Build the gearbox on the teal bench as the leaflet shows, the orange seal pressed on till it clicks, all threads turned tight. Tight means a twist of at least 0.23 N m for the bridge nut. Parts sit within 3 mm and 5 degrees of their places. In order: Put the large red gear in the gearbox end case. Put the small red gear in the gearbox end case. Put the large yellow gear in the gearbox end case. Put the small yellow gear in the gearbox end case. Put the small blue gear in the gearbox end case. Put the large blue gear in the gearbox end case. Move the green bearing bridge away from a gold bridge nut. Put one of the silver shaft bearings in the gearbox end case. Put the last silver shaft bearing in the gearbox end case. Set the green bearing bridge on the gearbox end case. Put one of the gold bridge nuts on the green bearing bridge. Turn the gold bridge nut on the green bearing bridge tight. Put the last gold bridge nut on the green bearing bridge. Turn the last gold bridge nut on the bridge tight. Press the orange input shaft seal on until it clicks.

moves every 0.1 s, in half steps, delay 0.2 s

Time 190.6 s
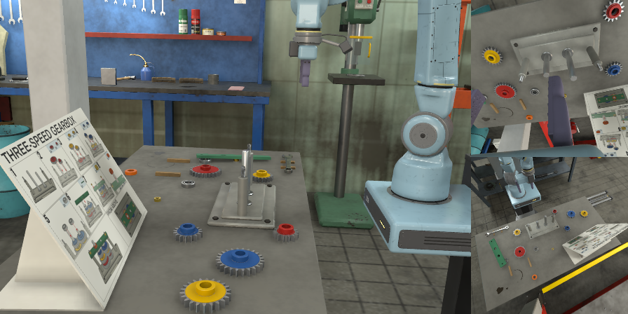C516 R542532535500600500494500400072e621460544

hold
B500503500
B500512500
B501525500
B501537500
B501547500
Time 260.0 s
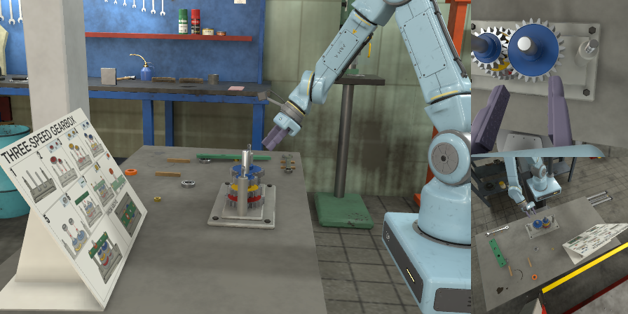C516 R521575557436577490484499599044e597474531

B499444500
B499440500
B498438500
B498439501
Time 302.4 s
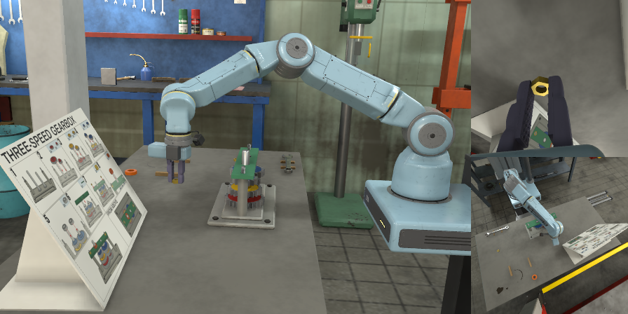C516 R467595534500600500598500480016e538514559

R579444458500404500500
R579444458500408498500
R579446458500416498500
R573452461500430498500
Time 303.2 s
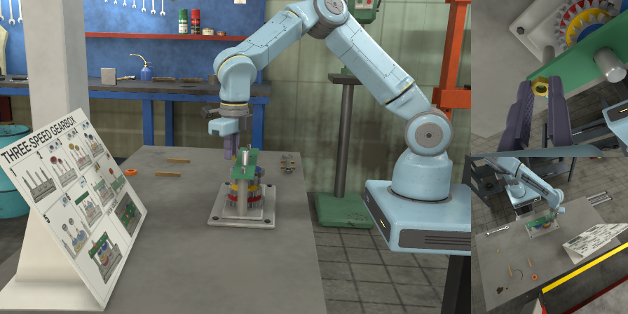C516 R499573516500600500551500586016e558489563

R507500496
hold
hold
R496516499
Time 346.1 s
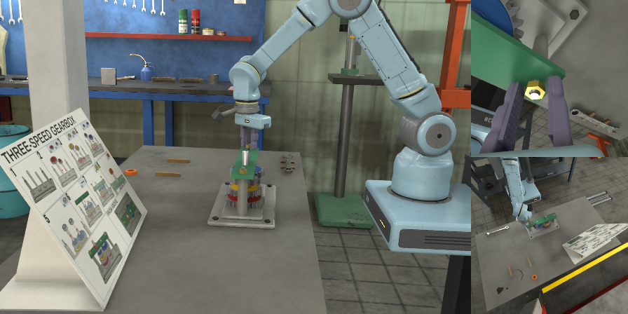C516 R508580569500600500424500565027e568479545

R499500488500384500500
R503500485500382498500
R505500487500380498500
R508500488498380500500
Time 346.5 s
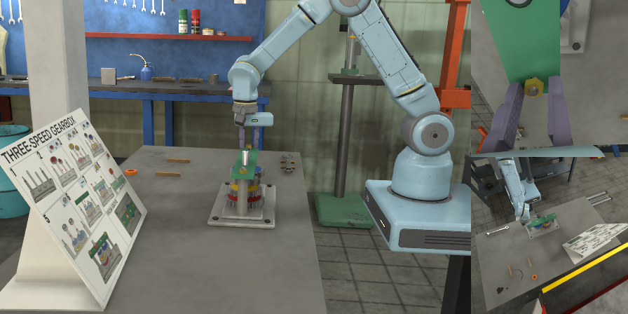C516 R507580566500600501402500482027e570478553

R510500490498382500500
R511500493500382500500
R513500495500382500500
R514500499500384500500
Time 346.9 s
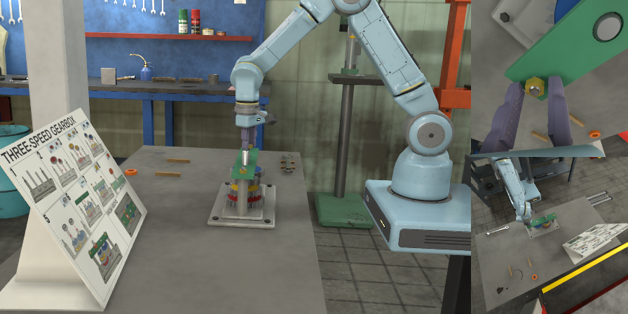C516 R509580564500600500453500412027e571477559

R513498503498386500500
R511498504498388500500
R512500506500388500500
R510500508500388500500e511506541
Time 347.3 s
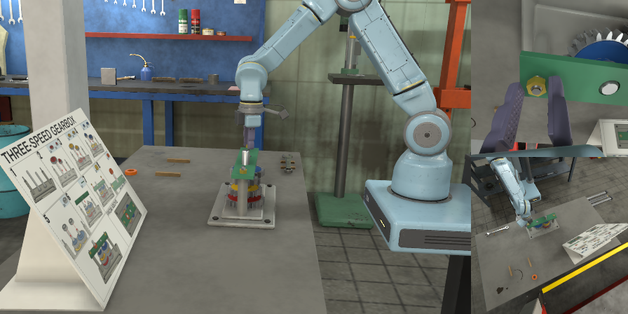C516 R512580564500600500537500407027e574477566

R507500511498390500500
R505500513498388500500
R503500512500388500500
R501500512500390500500
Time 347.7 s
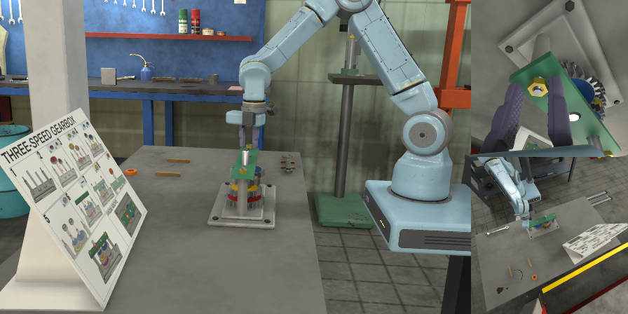C516 R514580566500600500594500466027e576478574

R496500511498394500500
R492500510498396500500
R493500506500430500500
R498500502500470500500
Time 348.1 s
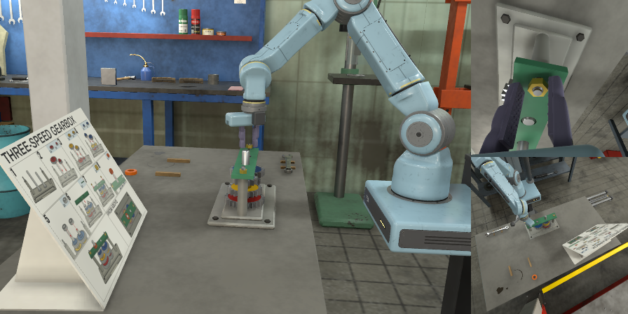C516 R513580568500600500589500545027e577480582

R500500500
hold
R500500500500502500481
R500500498
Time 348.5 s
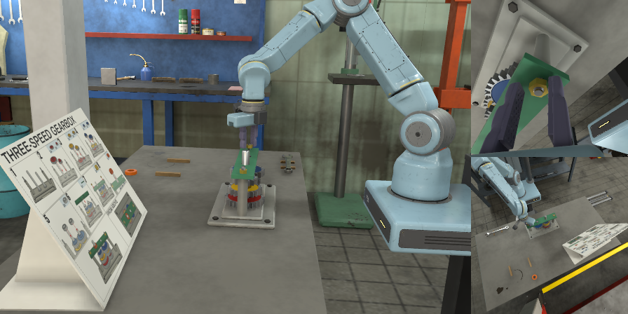C516 R513580569500600500577500564027e577482585

R499500496500504500500
R501500494500538500500
R505500493500580500500
R502500491500602500500
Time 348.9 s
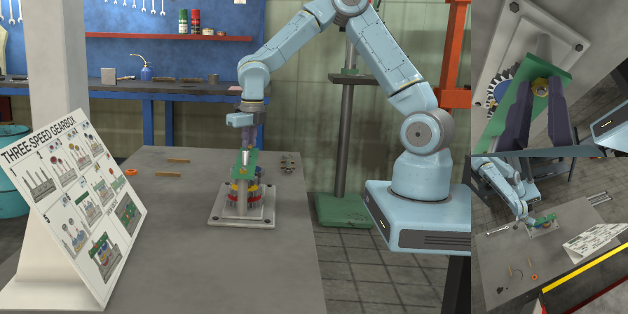C516 R513580568500600500580500560017e577482585

R502500491500610500500
R500500492500612500500
R498500490500614500500e493492469
R496500493500612498500
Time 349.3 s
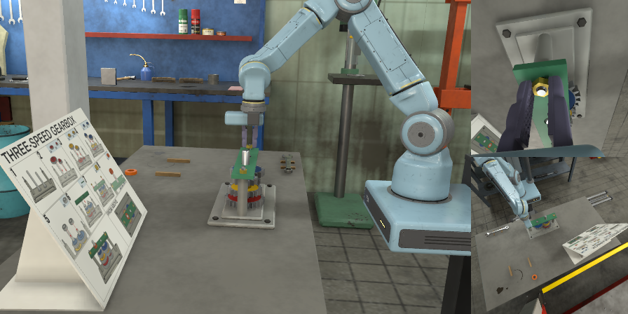C516 R513580567500600500599500488016e577479578

R494500493500612498500
R493500495502612500500
R491500496502612500500
R489500498500612500500
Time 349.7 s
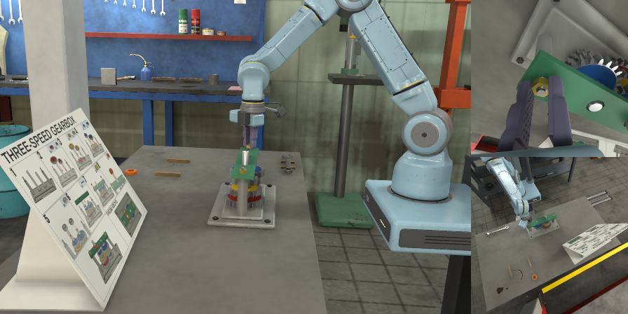C516 R513580565500600500556500417016e575477571

R490500500500616500500
R491500504502618500500
R491500506500618500500
R492500508500620498500
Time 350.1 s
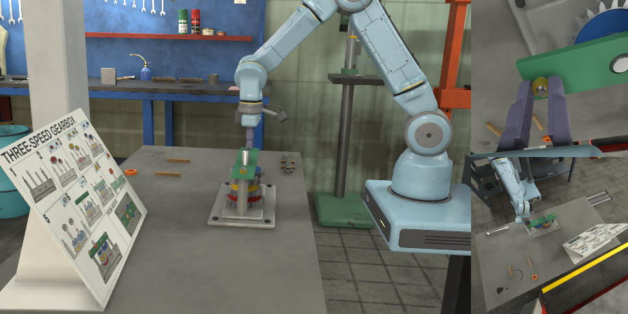C516 R511580565500600500475500403016e574476563

R494500510502618498500
R496500511502618500500
R498500511502618500500e494502475
R501500512502618500500
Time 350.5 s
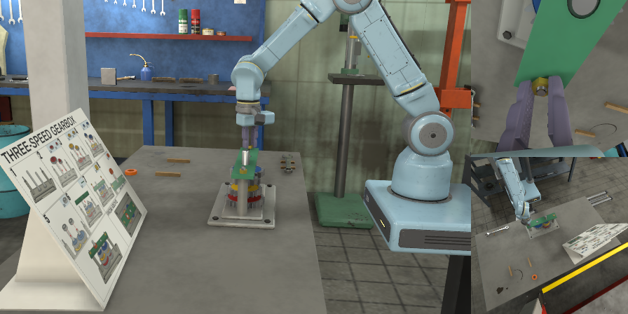C516 R509580565500600500409500459016e572477556

R503500512502620498500
R505500511502620498500
R506500509500620500500
R508500508500618500500
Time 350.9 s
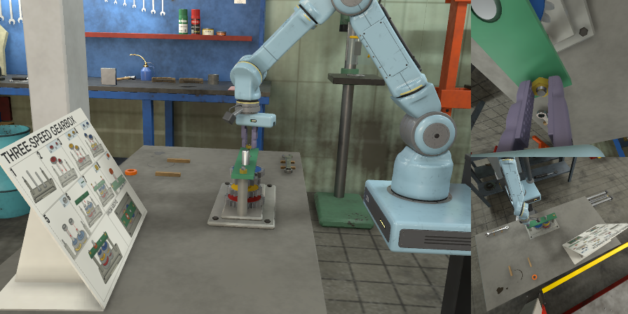C516 R509580567500600500411500545016e570477550

R510500506502618498500
R509500504502604498511
R507500503500560498500
R504500499500518500500
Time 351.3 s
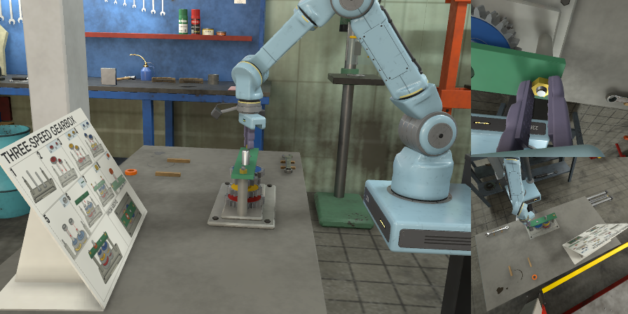C516 R510580568500600500478500598017e569478542

hold
R498500500500484500500
R493500504500440500500
R489500507500400500500
